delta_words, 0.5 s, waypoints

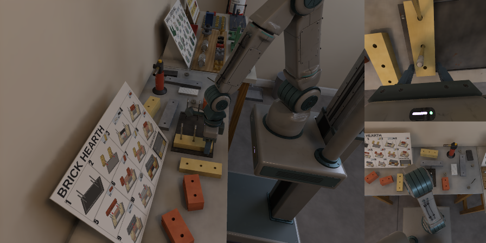R 137 656 583, 0 100 0, 17 0 99, 59. Base. Camera 683, 4 68 73, 100 -6 0

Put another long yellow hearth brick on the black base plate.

R right 7 up 33 near 35 open 6
